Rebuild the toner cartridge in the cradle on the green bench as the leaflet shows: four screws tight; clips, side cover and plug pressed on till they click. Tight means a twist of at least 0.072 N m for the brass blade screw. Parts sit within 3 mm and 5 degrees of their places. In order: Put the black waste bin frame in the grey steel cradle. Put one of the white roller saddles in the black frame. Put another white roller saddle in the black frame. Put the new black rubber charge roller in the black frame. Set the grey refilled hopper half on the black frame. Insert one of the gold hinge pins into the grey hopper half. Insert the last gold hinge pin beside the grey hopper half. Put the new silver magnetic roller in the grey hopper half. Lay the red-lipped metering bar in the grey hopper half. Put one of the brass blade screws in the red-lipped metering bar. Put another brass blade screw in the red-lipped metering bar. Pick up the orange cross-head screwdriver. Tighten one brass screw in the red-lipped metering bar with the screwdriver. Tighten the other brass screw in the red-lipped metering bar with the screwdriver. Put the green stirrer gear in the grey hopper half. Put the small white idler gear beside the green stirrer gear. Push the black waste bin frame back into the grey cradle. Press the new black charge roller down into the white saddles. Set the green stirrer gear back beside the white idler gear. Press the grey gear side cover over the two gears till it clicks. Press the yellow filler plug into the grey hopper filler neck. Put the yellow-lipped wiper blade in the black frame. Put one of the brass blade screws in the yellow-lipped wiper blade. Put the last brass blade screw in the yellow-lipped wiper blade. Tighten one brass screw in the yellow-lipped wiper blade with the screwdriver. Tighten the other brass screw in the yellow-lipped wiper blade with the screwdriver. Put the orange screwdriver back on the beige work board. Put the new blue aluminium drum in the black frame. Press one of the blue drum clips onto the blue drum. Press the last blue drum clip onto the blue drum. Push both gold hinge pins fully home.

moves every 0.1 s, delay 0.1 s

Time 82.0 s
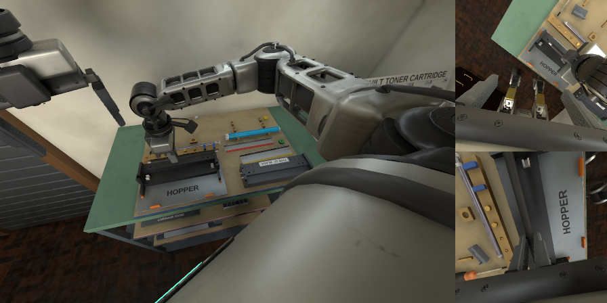C552 R454606319501600500521500402011e523540336 L438549295500600500579500561110e396509239 E462551

R493521492
R499512499
R501504500
hold
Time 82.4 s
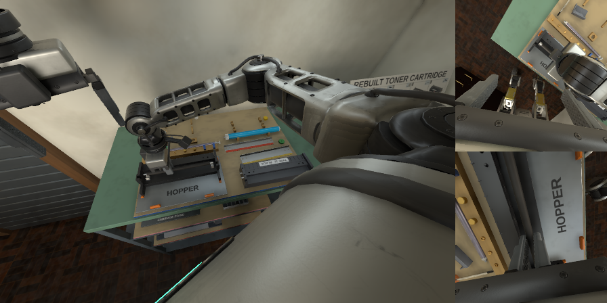C552 R452611316500600500521500402011e520543335 L438549295500600500579500561110e396509238 E462551

hold
R500500500
R500502500
R500503500
R500505501
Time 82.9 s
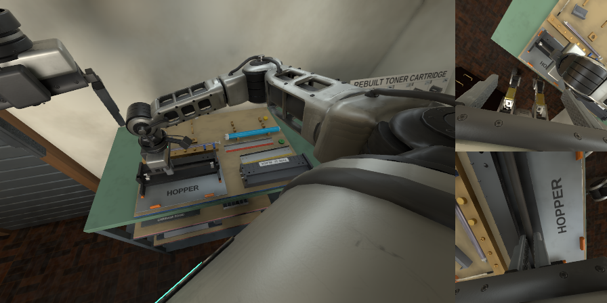C552 R452612316500600500521500402011e521544335 L438549295500600500579500561110e396510238 E462551

R500505501
R500506500
R500505500
R500505500
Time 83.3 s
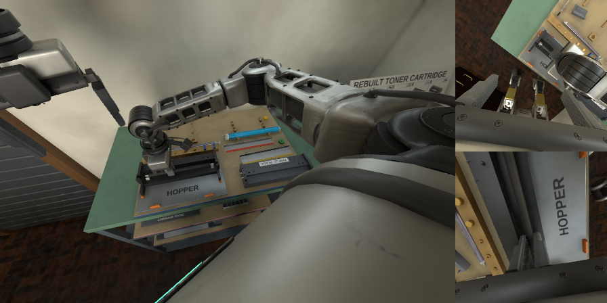C552 R452614317500600500521500402011e520545334 L438549295500600500579500561110e396510238 E462551

R500504500
hold
hold
hold
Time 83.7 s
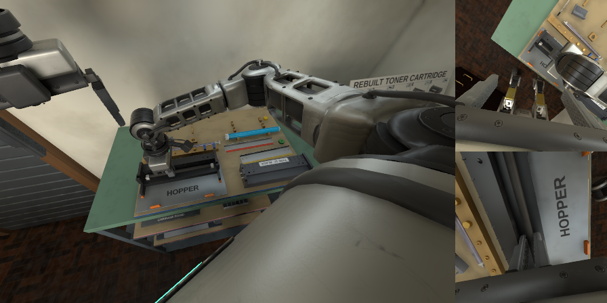C552 R452615316500600500521500402011e520545334 L438549295500600500579500561110e396510239 E462551

R501500500500500500510
R501500500500500500505
hold
hold
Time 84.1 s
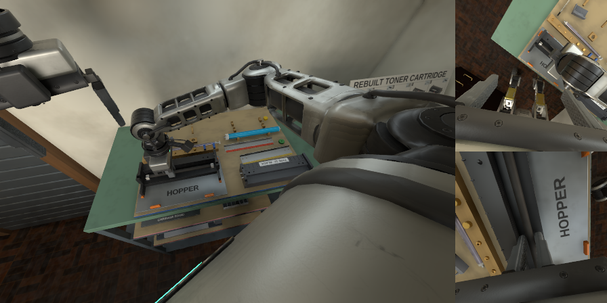C552 R452615317500600500521500402016e521545334 L438549295500600500579500561110e396510238 E462551

hold
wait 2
R500490500
R502481500
R512476501
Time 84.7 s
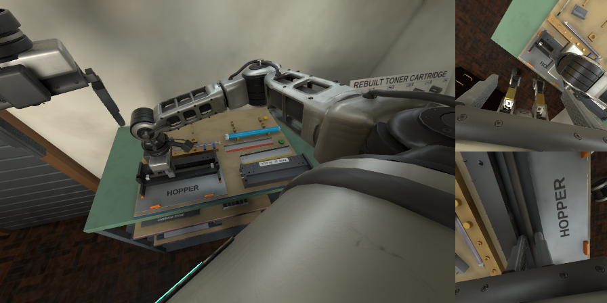C552 R452613316500600500521500402016e521543335 L438549295500600500579500561110e396509238 E462551

R525478501500500500540
R542485502500500500540e539488510
R555493503500500500540e553489509
R561498504500501499514
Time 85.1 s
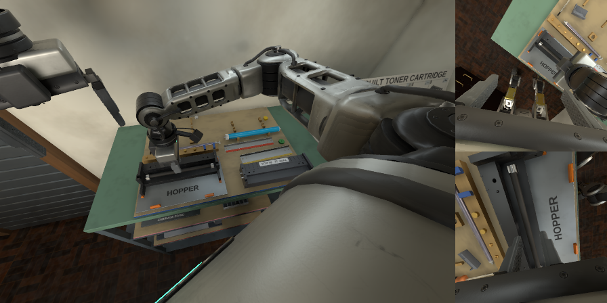C552 R466605317499600500521501402056e537538339 L438549295500600500579500561110e396510238 E462551

R561500504
R561501503
R562501503
R562500503
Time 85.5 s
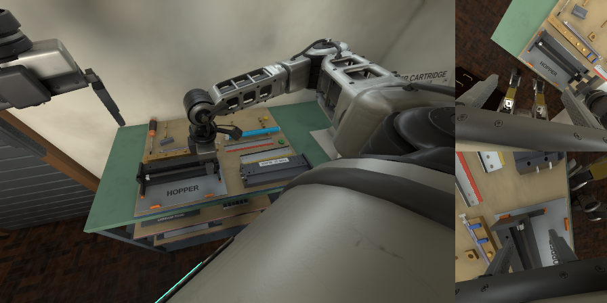C552 R492605319500600501521501402059e564536336 L438549295500600500579500561110e396510238 E462551

R561500503
R557501503
R550501502
R537500502
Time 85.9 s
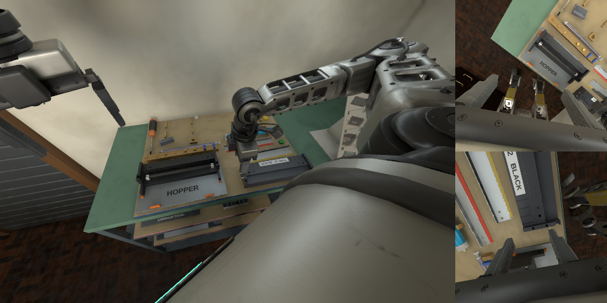C552 R517605320500600501521501402059e589533323 L438549295500600500579500561110e396510238 E462551

R524500501499501500500
R512500501
hold
hold
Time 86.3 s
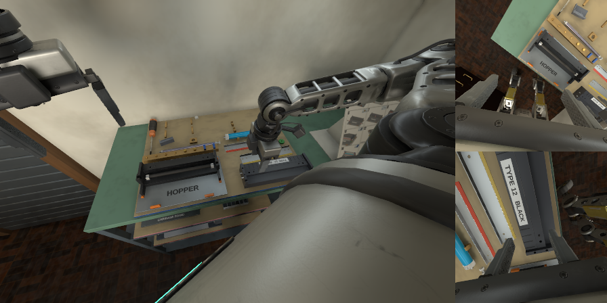C552 R526605320499600500520500402059e596532318 L438549295500600500579500561110e396510239 E462551

hold
hold
R507507502
R513513503
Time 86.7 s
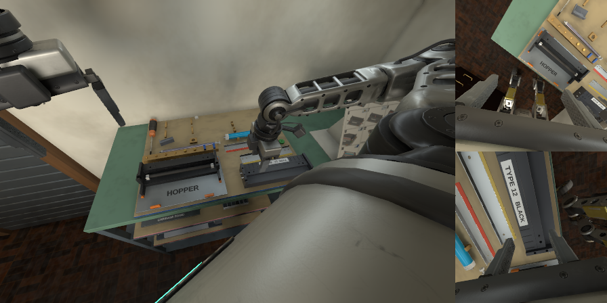C552 R526605321500600500520500402059e596532317 L438549295500600500579500561110e396510238 E462551

R518518503
R519519503
R515517503
R509513502
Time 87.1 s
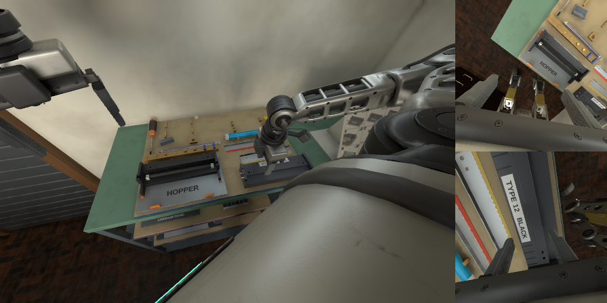C552 R533612322500600500520500402059e600531313 L438549295500600500579500561110e396510239 E462551

R504508501
hold
hold
R500500500500499499460
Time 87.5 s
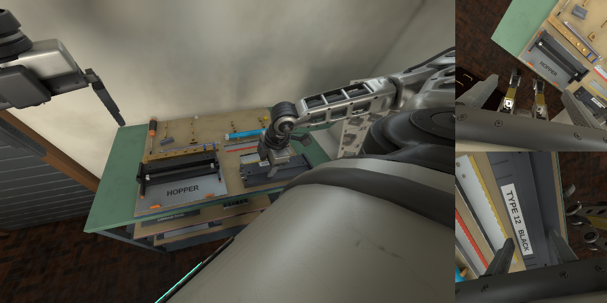C552 R535615322500600500520500402059e600531313 L438549295500600500579500561110e396510239 E462551

R500500500500499500460
R500500500501500500460
R500500500500500500490
R500500500500500500490
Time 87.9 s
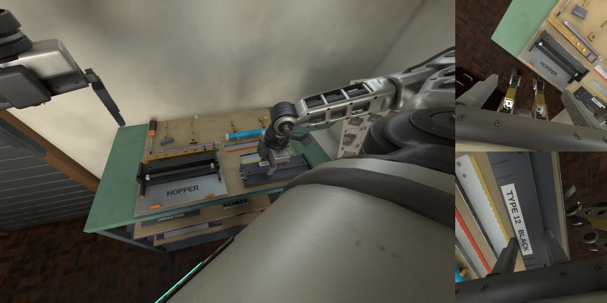C552 R535615322500600500520500402045e600531313 L438549295500600500579500561110e396510239 E462551

R500500500500500500490
hold
hold
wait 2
R500491500
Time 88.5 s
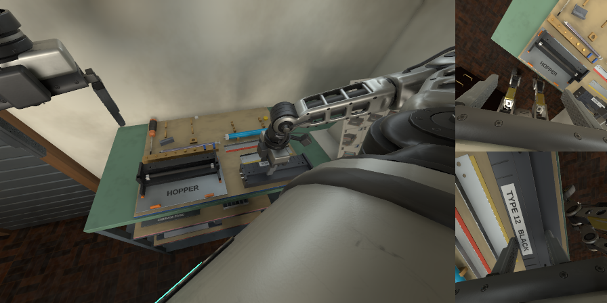C552 R535615322500600500521500402045e600531313 L438549295500600500579500561110e396510238 E462551

R499481500500499500500
R494475498501492500500
R489474496500482500500
R485475495500472500500
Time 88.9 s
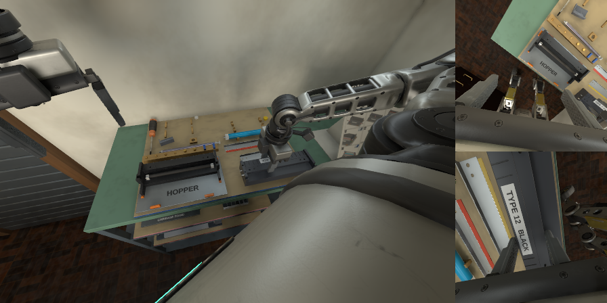C552 R533608322500600500529500404045e601530312 L438549295500600500579500561110e396510239 E462551

R481477495500465500500
R479479493500462500500
R478480493500462500500
R477483492500462499500
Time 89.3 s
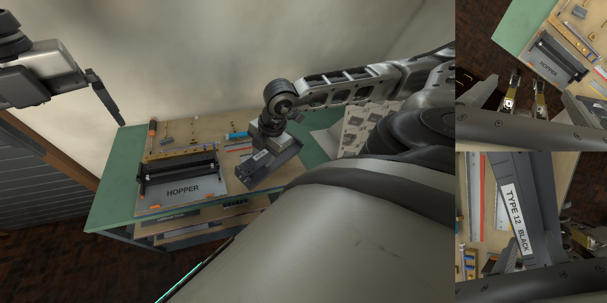C552 R525598319500600500572501431045e596531318 L438549295500600500579500561110e396510238 E462551

R475486492500462499500e475499524
R473491492500462500500e471496524
R472495492500462500500e469500522
R471498491500462500500e467501522
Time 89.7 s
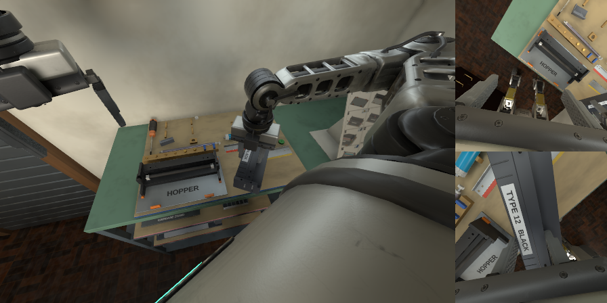C552 R514593316500600500598500481045e584531328 L438549295500600500579500561110e396510238 E462551

R471499490500462500500
R470499491500462500500
R470499491500462500500
R470500491500462500500
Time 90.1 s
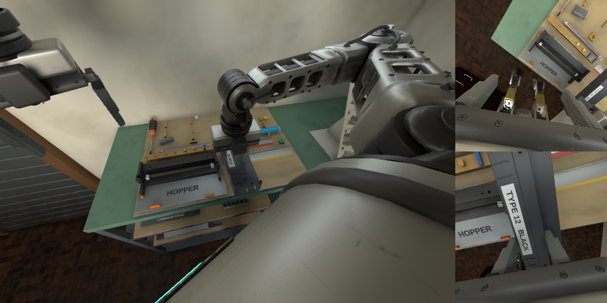C552 R502593312500600500593500537045e568531335 L438549295500600500579500561110e396509238 E462551

R471500490500462500500
R471500490500462500500
R471501491500462501500e463498505
R471503491500462501500
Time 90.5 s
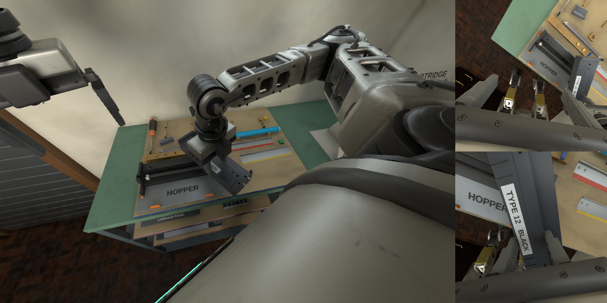C552 R489593307501600500558500582045e552532339 L438549295500600500579500561110e396509238 E462551

R471505491501462501500
R472507491501462500500
R473509492500464500500
R478515493500471501500
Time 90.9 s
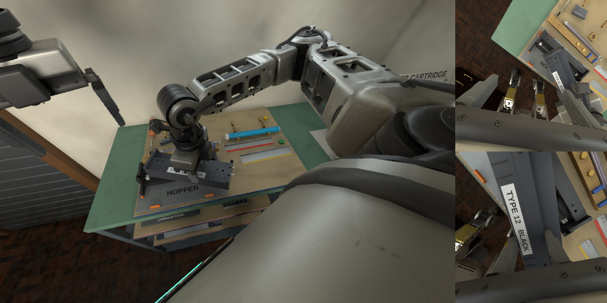C552 R477596304501600500505500600045e537533339 L438549295500600500579500561110e396509238 E462551

R485521495500479501500
R493522498500489500500
R498518499500496500500
R500510500
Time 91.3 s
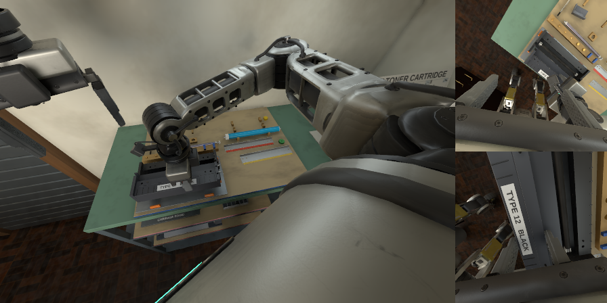C552 R471604302501600500478500598045e532538338 L438549295500600500579500561110e396509238 E462551

hold
hold
hold
R500500500500500501500
R500502499
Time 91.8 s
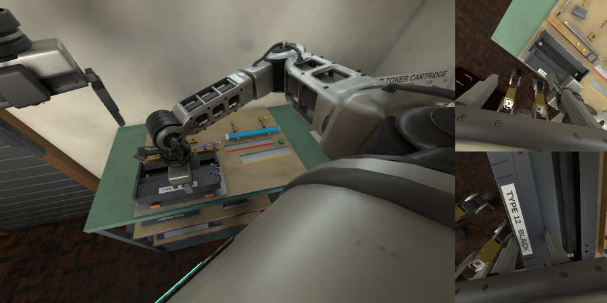C552 R471606302500600500478500598045e532538338 L438549295500600500579500561110e396509238 E462551

R500504499
R500504500
R500505500
R500505500
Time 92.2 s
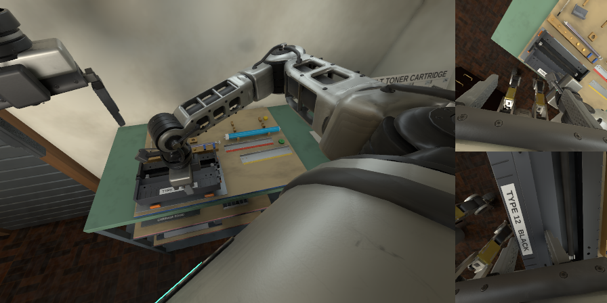C552 R471608302500600500478500598045e532539338 L438549295500600500579500561110e396509238 E462551

R500506500
R500507500
R500507500
R500499500500500500500
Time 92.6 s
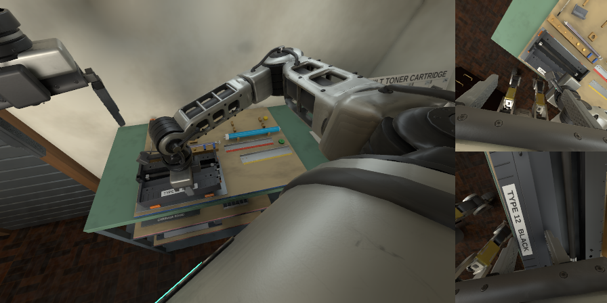C552 R471610302500600501478500598046e531540338 L438549295500600500579500561110e396509239 E462551

hold
R500500500500500501500
hold
hold
